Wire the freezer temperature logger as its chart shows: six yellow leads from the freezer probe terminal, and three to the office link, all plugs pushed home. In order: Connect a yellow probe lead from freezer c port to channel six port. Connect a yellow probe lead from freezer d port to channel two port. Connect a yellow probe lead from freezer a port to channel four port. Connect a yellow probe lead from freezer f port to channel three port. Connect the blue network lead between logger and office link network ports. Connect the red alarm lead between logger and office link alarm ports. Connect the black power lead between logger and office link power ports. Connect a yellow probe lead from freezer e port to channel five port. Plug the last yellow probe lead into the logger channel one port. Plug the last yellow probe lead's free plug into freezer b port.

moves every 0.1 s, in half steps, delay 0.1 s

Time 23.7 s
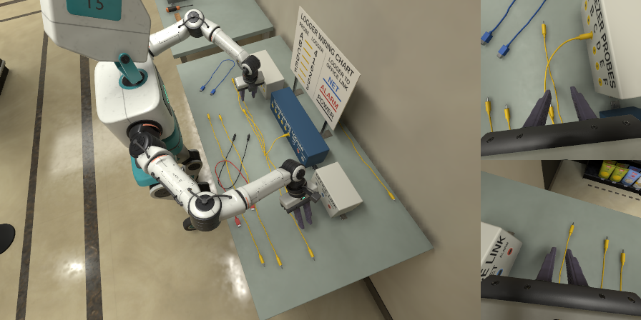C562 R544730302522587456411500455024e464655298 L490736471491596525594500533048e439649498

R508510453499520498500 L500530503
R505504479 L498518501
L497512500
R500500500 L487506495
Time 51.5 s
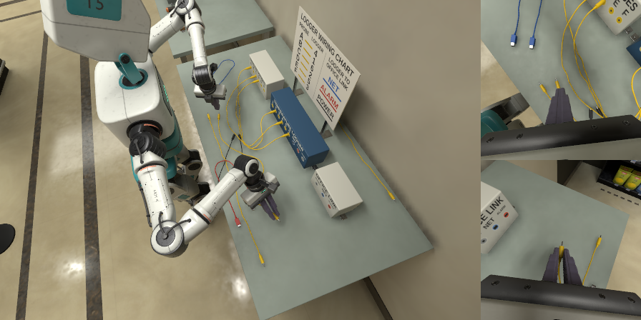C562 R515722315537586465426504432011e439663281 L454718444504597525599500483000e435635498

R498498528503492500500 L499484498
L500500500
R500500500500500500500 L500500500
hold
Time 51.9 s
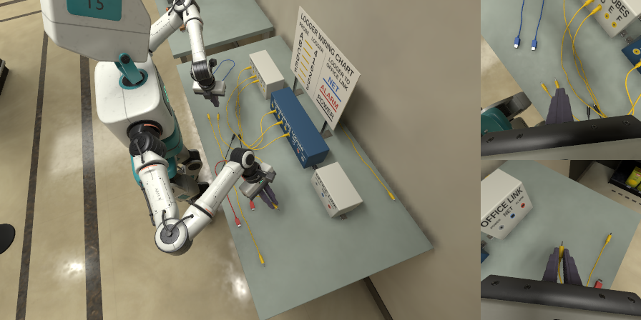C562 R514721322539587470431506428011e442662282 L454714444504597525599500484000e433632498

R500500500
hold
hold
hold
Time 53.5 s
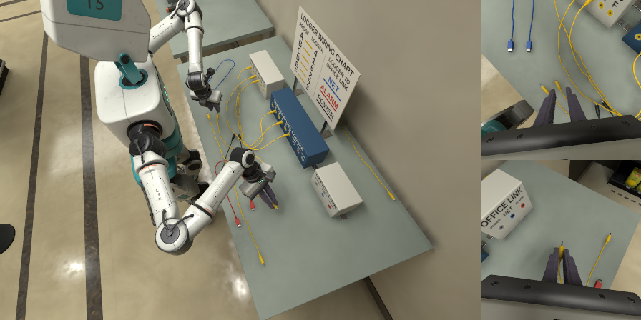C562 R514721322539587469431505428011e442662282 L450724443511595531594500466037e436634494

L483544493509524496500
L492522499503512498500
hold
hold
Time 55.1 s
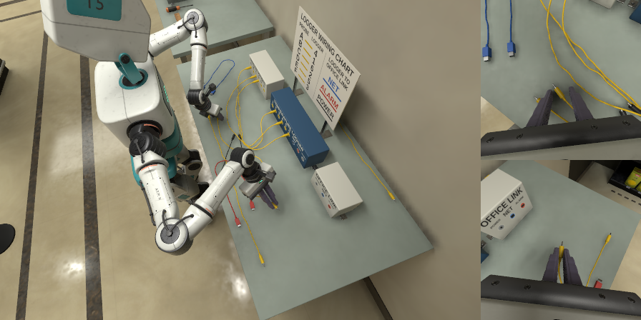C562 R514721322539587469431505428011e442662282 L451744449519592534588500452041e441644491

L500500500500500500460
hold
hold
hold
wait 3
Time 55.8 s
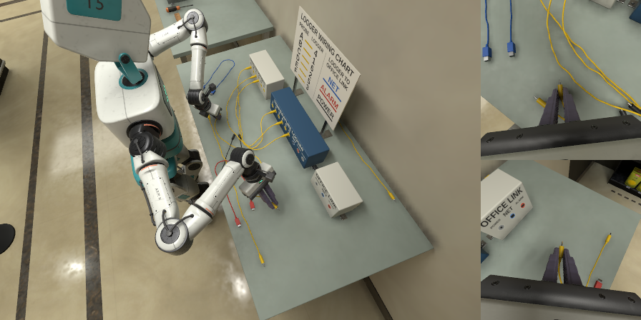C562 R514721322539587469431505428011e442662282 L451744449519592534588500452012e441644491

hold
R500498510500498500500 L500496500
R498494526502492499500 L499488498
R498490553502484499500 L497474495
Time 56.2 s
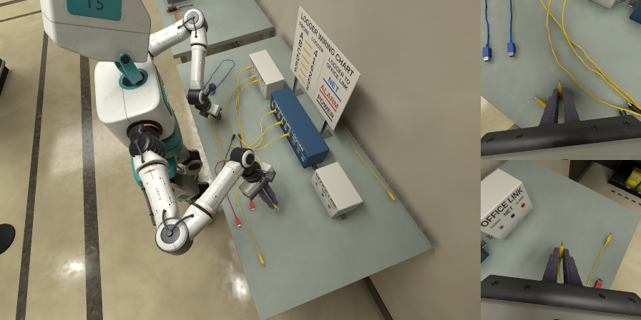C562 R514721322540587469432506427011e443662283 L451743449519592534588500452011e441644491

R496484584503476498500 L496456491
R495480604503470498500 L504442495501504502500
R495480614503466498500 L514436502501510502500
R496484618504466499500 L528438515500518500500e472458530
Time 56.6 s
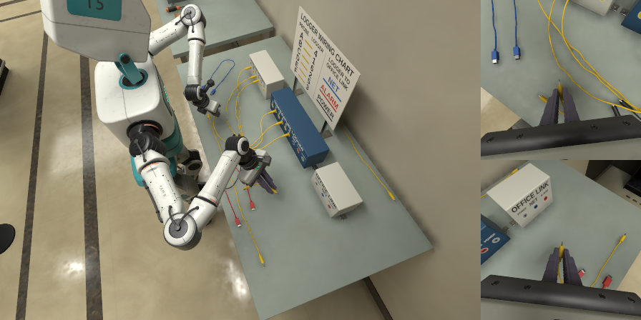C562 R514717339546586478445508417011e449659286 L451735447519592534587500451011e439639492

R496486618506466498500 L542446529500524500500
R494488619506464498500e550478543 L554458538500528500500
R494492619506464498500e549474549 L562470542502532499500
R496494618506466498500 L564478545502534499500
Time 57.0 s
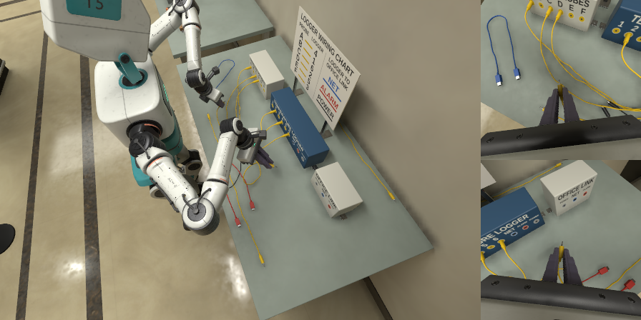C562 R513714365551586493469511406011e462655296 L459723453524592530578500437011e432632501

R497500617507466500500 L565486547499534498500
R496506618506466501500 L565496547499534498500
R496512618504464499500 L563506548500536500500
R494518617506464498500e538500564 L564514545502534499500e477518536
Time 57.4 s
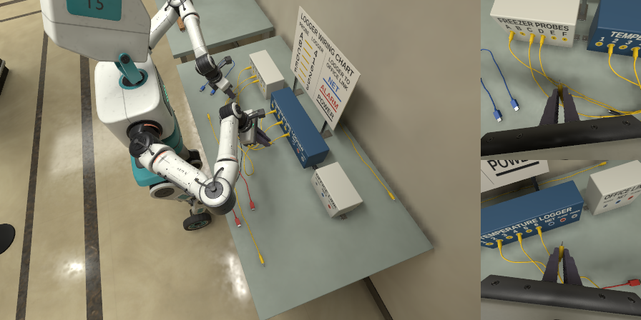C562 R512714391550586510494515401011e473652309 L473720463531592523559500419011e424634513

R495524614507466500500e533504565 L562520542502530499500e482520530
R498528612506468501500e532512566 L555524537500524500500e491524521
R501532609506468501500e527518566 L551530530500518500500e499526513
R511540595506472501500e522522558 L545534525500512497500e505524504
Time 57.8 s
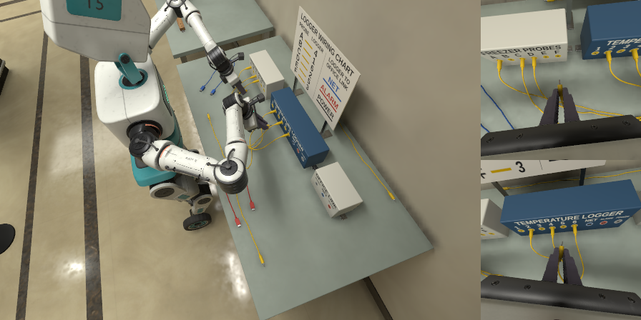C562 R511719416546585525519518403011e481653325 L487724472535592515540500408011e421638519

R527550569504482499500 L537536518500506497500
R536550543504490499500 L530530511
R532540521 L520522508500502500500
R523524508 L512510504
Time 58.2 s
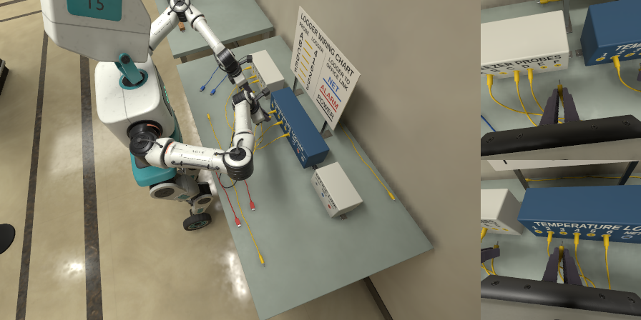C562 R515729433541585534533521408011e485659336 L495731476537592514535500406011e423644519

R510510500 L503504500
hold
hold
hold
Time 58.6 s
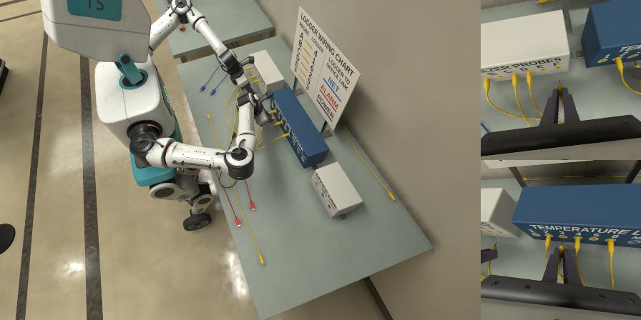C562 R518732434541585534533521408011e486661337 L497733477537592513534500406011e423645519

L510500503
R503500500 L519498506
R507500503497500500500 L529498509500498500500
R513500505 L533498511
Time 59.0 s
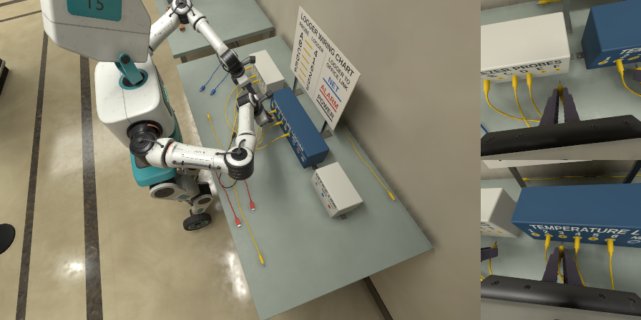C562 R518732434541585534533521408011e486661337 L499733477537592513534500406011e424645519

R517500507 L527500510
R517500507 L523500508
R523498508 L523500508
R527498508500500497500 L527496510500500497500
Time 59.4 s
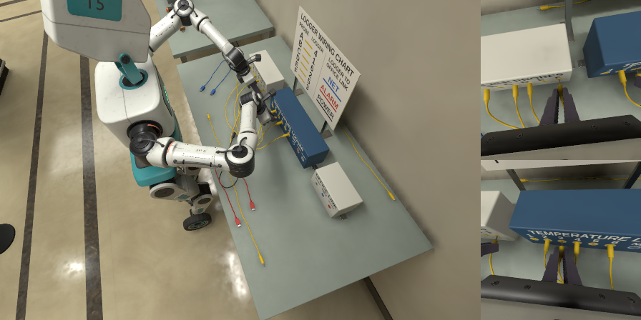C562 R522732435541585533533520408011e486661339 L505733479536592514535500406011e426647517

R527494508 L530494511
R526492506502502496500 L527492510
R527494508 L528494512
R525498507 L530496511503500490500
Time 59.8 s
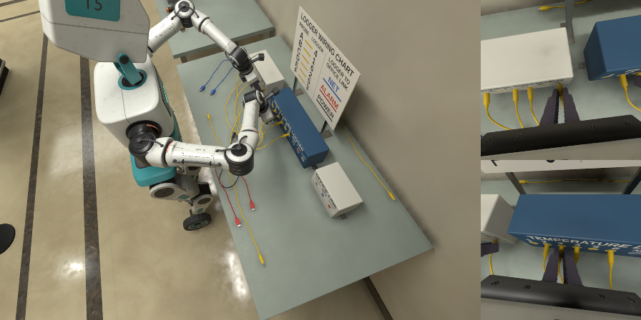C562 R524732436540586533534520408011e486661341 L506733480534593513535500406011e427648516

R526500509 L533500511
R529502509503502493500 L531500512
R529500509 L527498510
R527496508 L527496510
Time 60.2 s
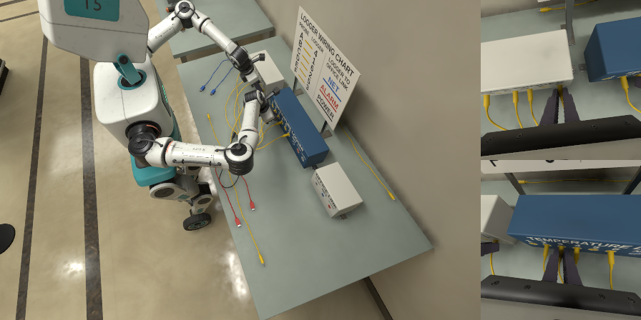C562 R524732436540586533533520408011e486661341 L507733480535593514535501406011e428648515

R518498504e499494496 L516496506
R508498501502500496500 L507498503500500493500
R506498501 L504498502
L504498502500500497500
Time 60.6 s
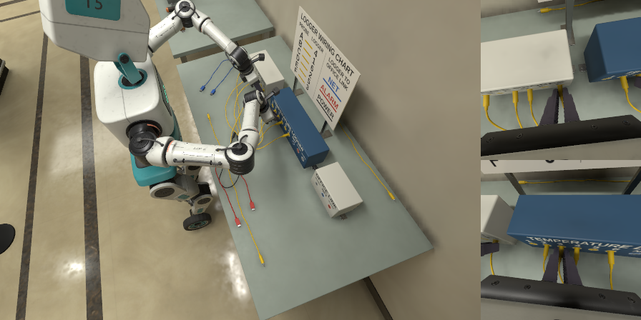C562 R524732436540585533533520408011e486660341 L507733480536592513535500406011e427647516

hold
hold
R504500499 L503498500
R502500499500502497513 L500498500500500500513
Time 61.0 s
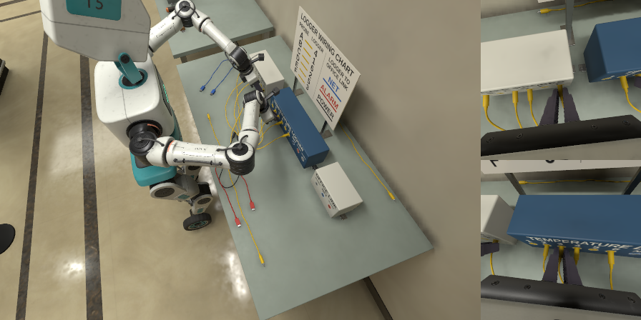C562 R524732436541585533533520408011e486660341 L507733480537592513534500406011e427647516

R499500498 L499498498
R499500498502500499500
L499498498500500497500
hold
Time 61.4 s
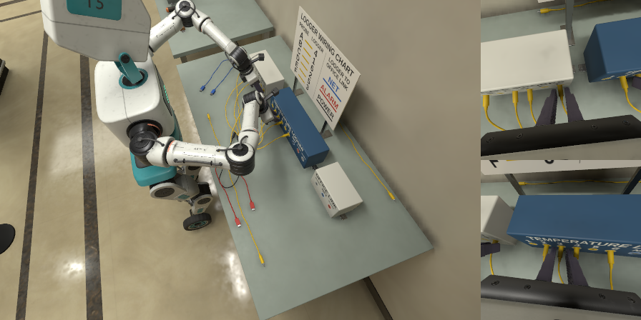C562 R524732436541585533533520408024e486660340 L507733480537592513534500406025e427647516

hold
R500498500 L498500501
R497486495 L494488499
R489472488 L489472498
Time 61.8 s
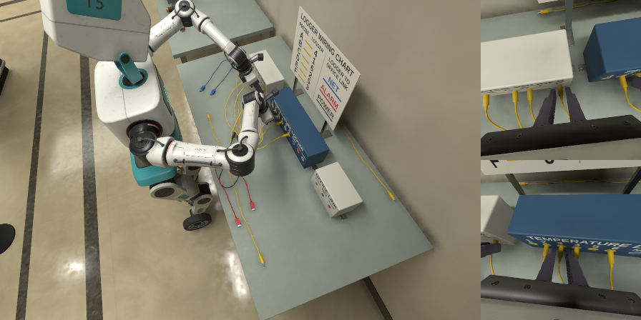C562 R524732436541585534533520408024e486661340 L507732480537592513534500406024e427647517

R479452471498502501500 L476448500500498500500
R472438454497504502500 L461434508500496503500e468458518
R471440428494508502500 L441438527500490503500e450458530
R471452408491514504500e475466434 L422450545500486503500e435468543
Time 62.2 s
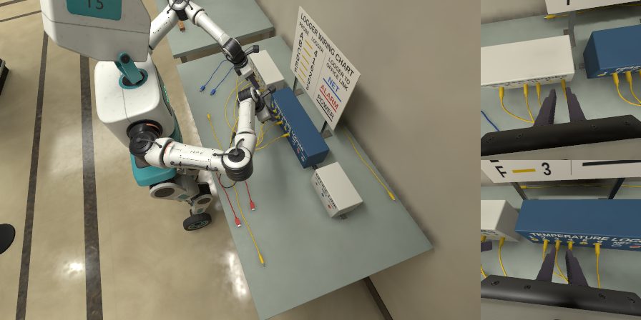C562 R520723430541585532532520407024e485656334 L502722481537592514536500407024e422641519

R472462395490516507500e470470430 L413460557498484504500e424478549
R473466389489516508500 L410466564499482506500
R474472386489518508500 L409474565499482506500
R475476388489518508500 L407478563497482507500
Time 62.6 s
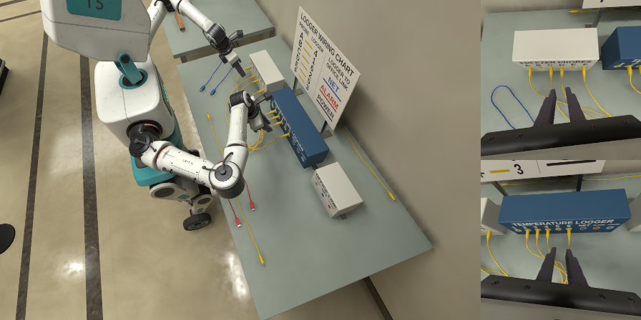C562 R513712405541589521520514403024e478650318 L482712494533593518548500412024e406636530

R474480386489518508500 L406482564497480507500
R474484384487518509500 L405486567499480506500
R474488384488518511500 L405490567499482506500e396522530
R474490386490518510500 L407494566498482504500
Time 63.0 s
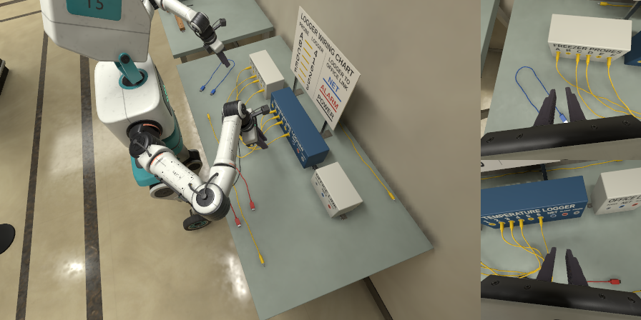C562 R507708380538592509506507400024e468650303 L462708508528594520559499420024e385639539

R474494391490518510500 L412498562498482504500
R476498400490518510500 L420500557499484506500
R484500426493514507500 L441502542499488506500
R490502455495508503500 L465502527500492503500
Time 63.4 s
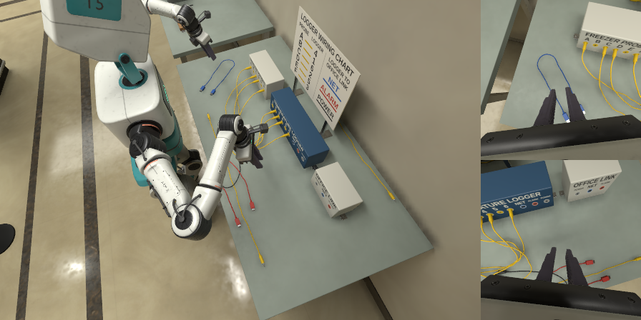C562 R502707358532595499493501400024e455654290 L444707521524595521569499427024e364648543

R497502478497504502500 L483502514
L493502505501498502500
hold
hold
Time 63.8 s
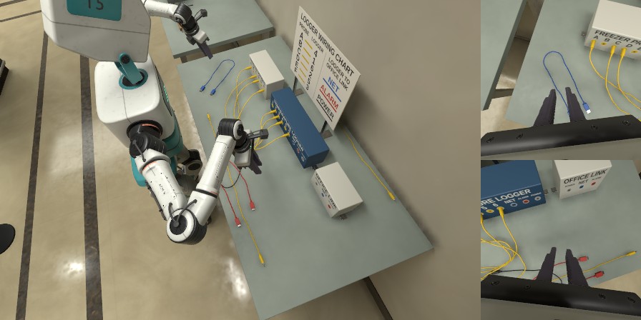C562 R501707354531595497490500400024e451656288 L440707523522595521570500429024e359652543

B500500501
B500500507
B500500518
B500500532
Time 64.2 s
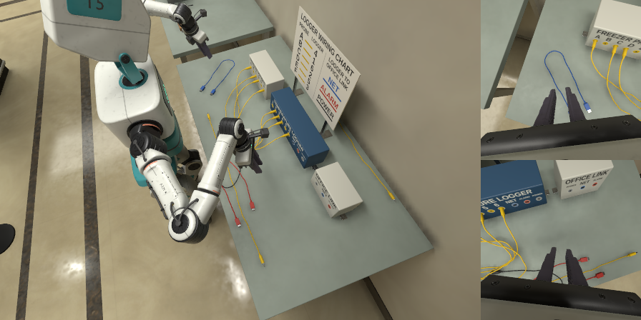C562 R502707356531595497492500400024e453656288 L439707524522595522572500430024e358651543

L500500503 B500500544
R500500503 B500500555
L498500501 B500500563
B500500569
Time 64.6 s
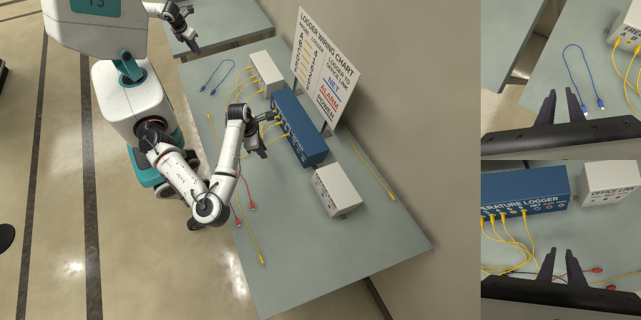C562 R508707374531595502506500400024e467656299 L421707532518595525581500441024e341652539

B500500573
R501498502 B500500575
L498500501 B500500574
R500500500 B500500570
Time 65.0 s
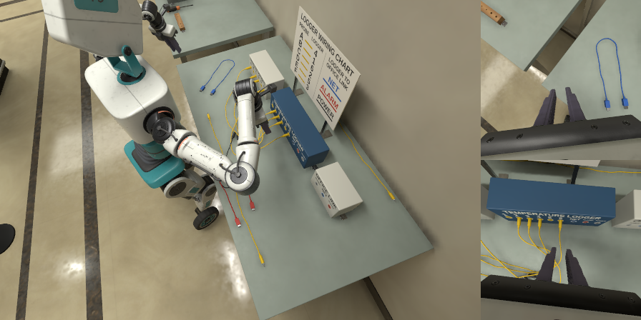C562 R511707404530595508528499404024e488656321 L392707538512595528592500461024e312652528

B500500564
B500500556
L502500499 B500500546
B500500534
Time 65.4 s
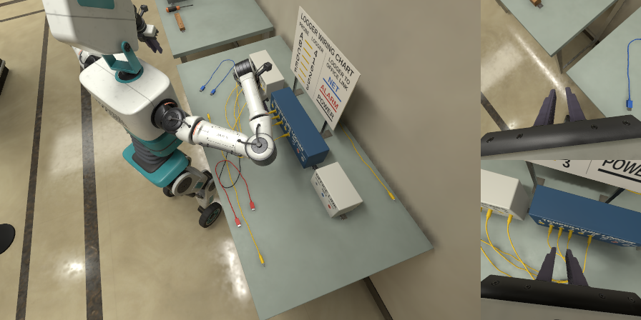C562 R509707429528595514546499411024e503656345 L366707539507595530598500478024e289652512

R500500497 L502500499 B500500521
B500500509
R500500497 L503500500
L503500500
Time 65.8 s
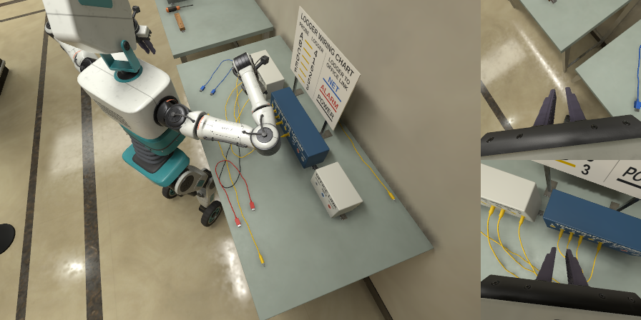C562 R508707436527595515551499414024e507656354 L359707538505595530599500484024e282652506

hold
hold
hold
R491504509500490500500 L505502497500508500500
R479508519500476500521 L511502492497518500500
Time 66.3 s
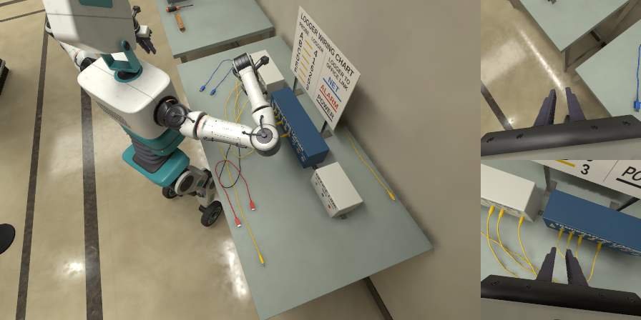C562 R508707436527595515550500414024e506656353 L360707538505595530599500484024e282652506

R462512537502454499500 L520504486496528501500
R447516550502436499500 L526508484497536502500
R437520557502426499500 L534510479495546503500
R435522561502422499500 L538512473494554502500
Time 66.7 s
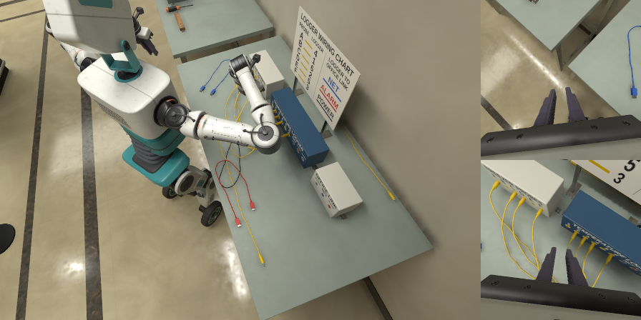C562 R500710443521595523575499434032e507656356 L364709535510596527593500465024e283651506

R436522562503420500500 L540512474496558501500
R435520563503420500500e512496541 L542512473498560501500
R433520562503420500500e511494551 L541512471498560501500
R433522562503420500500e510494559 L541514471500560500500
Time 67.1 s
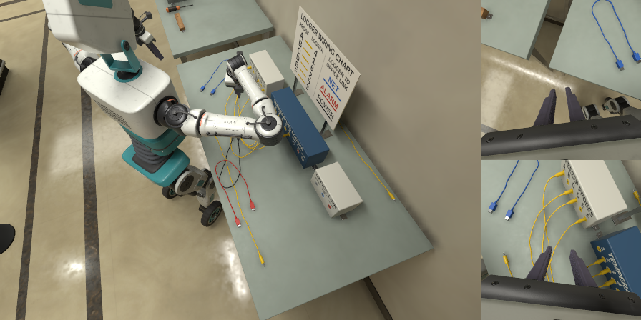C562 R486714457505594532599499488045e510655365 L372711529518597518570500429024e286650509

R435522561504420502500 L542516473500560497500e517490510
R436520562504420502500 L542514473500560497500
R435520561503420500500 L542514473501560494500
R433522562503420500500 L542518473500560493500
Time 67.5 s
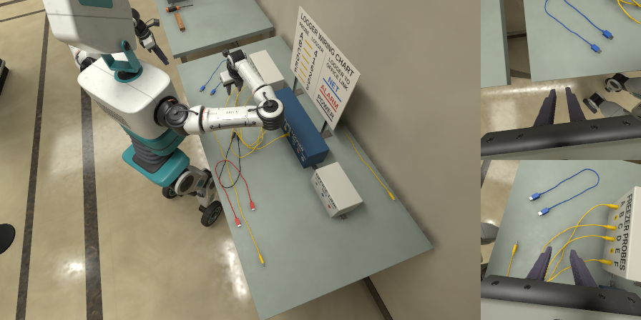C562 R472719470484594531588500547045e512655380 L381714523524597508532500405024e290648512

R433522562502420503500 L540518474500560490500
R435522561502420503500 L539518472499560488500
R435522561504420502500 L539518472498558487500
R435520563503420500500 L540518474497558485500
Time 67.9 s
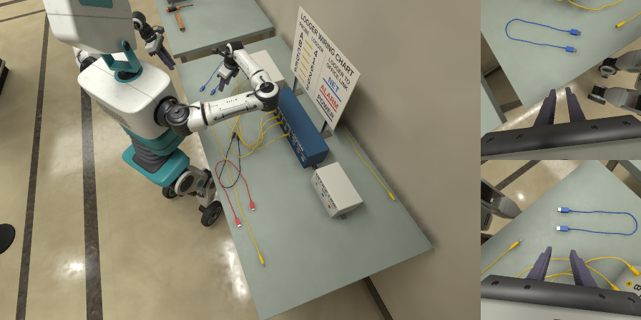C562 R457724484467593516546501589045e509659404 L390718517531595496487500401024e294649515

R436522562501420502500 L540518474494558485500
R436522562501422502500 L538518473492556486500e537506521
R438522561501424502500 L534518476492550486500e535504519
R442518556503430500500 L529516479492542486500
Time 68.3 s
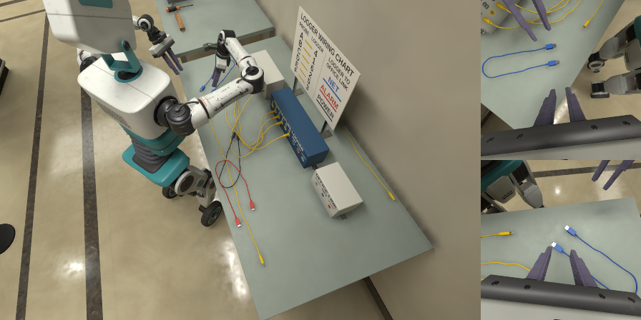C562 R445728496462592497494501600045e495664431 L398722512535591479451499413024e301651519

R457514540503448500500 L520510486493530490500
R474508526503468500500 L511506492497518495500
R489504513502486499500 L507502495499510498500
R498502504502496499500
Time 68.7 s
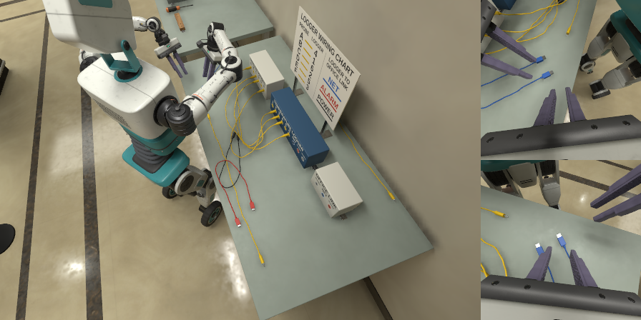C562 R433732506466592480449500586045e476666447 L404725508534587464428500431024e307653522

hold
hold
hold
hold
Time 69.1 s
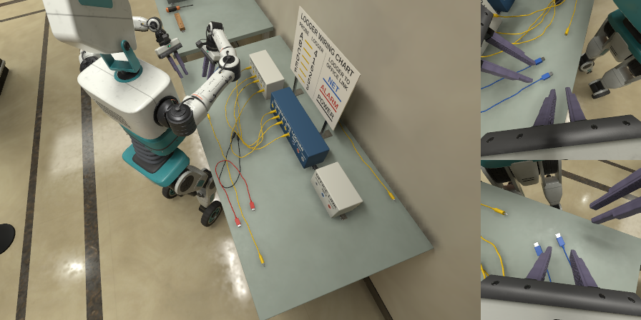C562 R433732507467592480447500585045e474666448 L404725507534587463427500432024e308653522

R501500502
R502500503
R501500502
hold
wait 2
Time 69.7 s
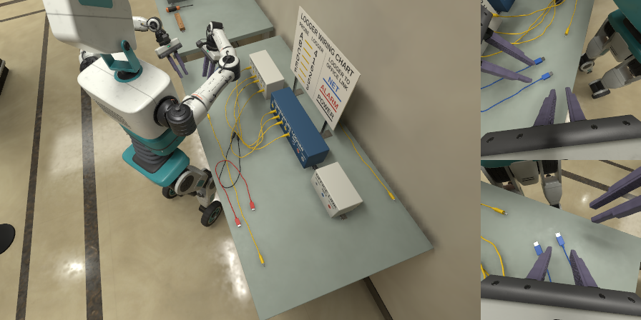C562 R433732507467592480447500585045e474666448 L404725507534587463427500432024e308653522

R488508494500498500500
R475518486
R467532477500496500500
R467542477
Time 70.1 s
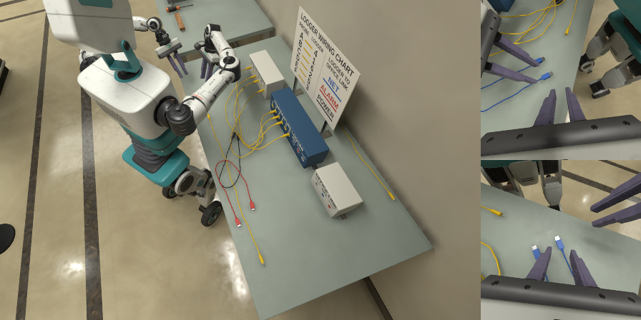C562 R429735505467592479446500584045e475667448 L404725507534587463427500432024e308653522

R478542486500498500500
R492534496
R497522500
R500510500500500500460 L500500500500500500514
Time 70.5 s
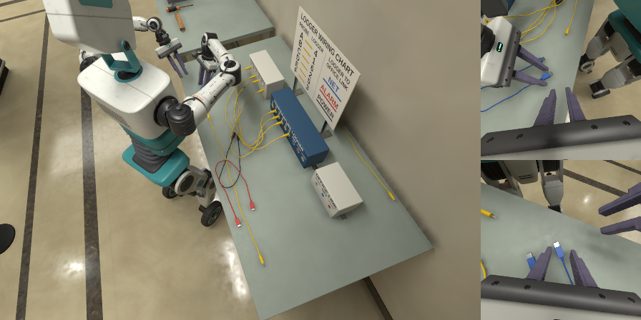C562 R425743503467592479445500584045e475671447 L404725507534587463427500432024e308653522

R500504500500500500460
R500502500500500500460
hold
R500500500500500500463
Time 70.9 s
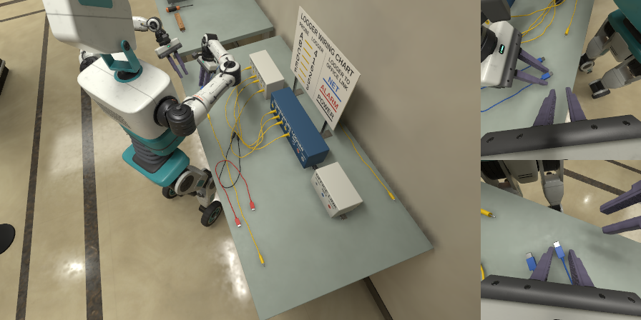C562 R425744503467592479445500584027e475672447 L404725507534587463427500432036e308653522

hold
R498498501
R502486503
R508466504500502500500
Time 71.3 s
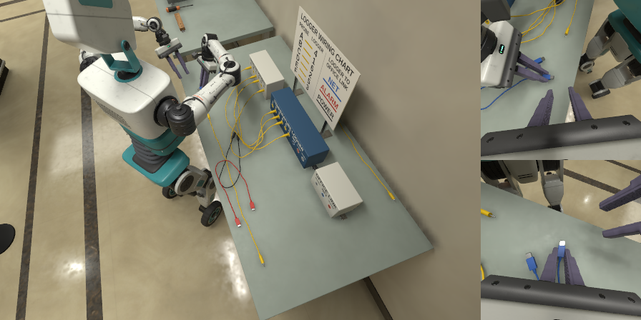C562 R425743503468592479445500584016e474672447 L404725507534587463427500432038e308653522

R512438504500512500500
R512420499500526500500
R505432487498548501500e557458462
R497458475498566501500
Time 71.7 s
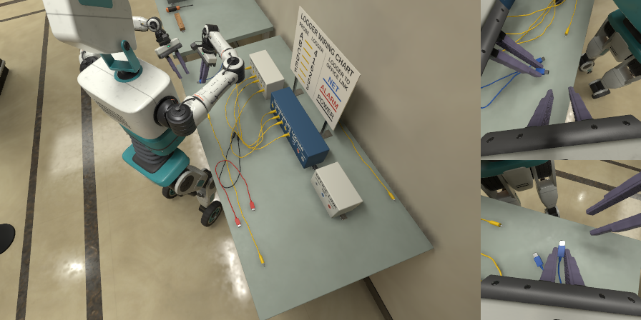C562 R428730503465592484458500591016e479666445 L404725507534587463427500432038e308653522

R492476469500574503500
R491486467500578503500
R489492466498578501500
R487494465498576501500 L503500500
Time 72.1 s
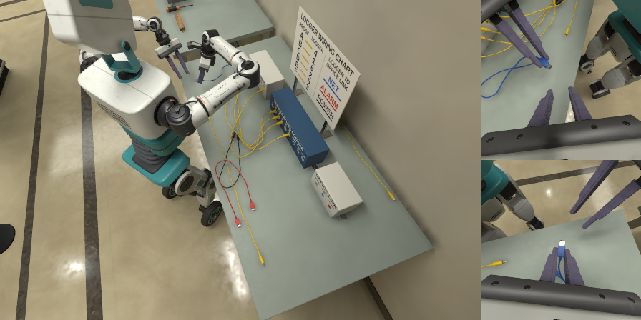C562 R426725496461592506513499599016e493660432 L404725507534587463427500432038e308653522

R487494465498576501500 L514500500500510500500
R489496466498578501500 L532500497500522500500
R489500466498578501500 L561502496500542500500
R490502465498576501500 L585506496500558500500
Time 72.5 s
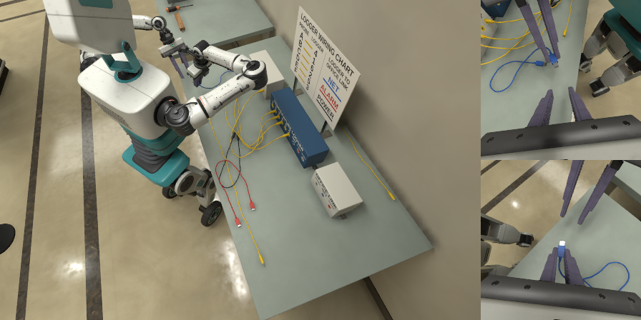C562 R424724489471592526565499576016e500653423 L409725507529587460419500441038e313653524

R492504469498572501500 L600512493500568500500
R492504474498566501500 L604518490502570499500e688518492
R493504480498550501500 L595524492502564499500
R495504486498532501500 L584528494502556499500
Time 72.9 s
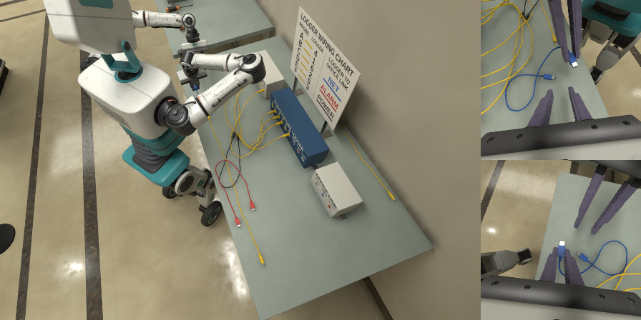C562 R422725483487592537594500534016e497647425 L430728505506586450401500488038e349656526

R497502492498518501500 L568526496502546499500
R500500497500508500500 L549520497502534499500
L527512500503518500500
L511506502503506500500
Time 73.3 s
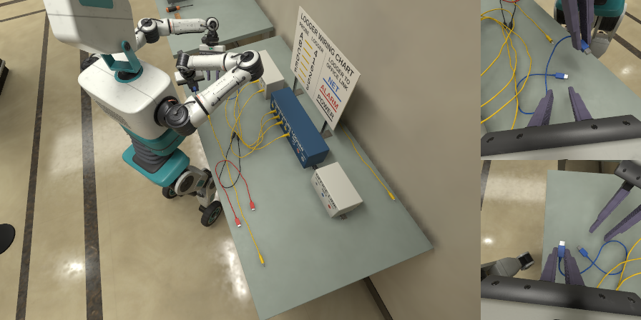C562 R421725481491592538597500523016e495647427 L444732504490586450402500520038e378663515

hold
L500500503502500499500
L498500501
L500500500
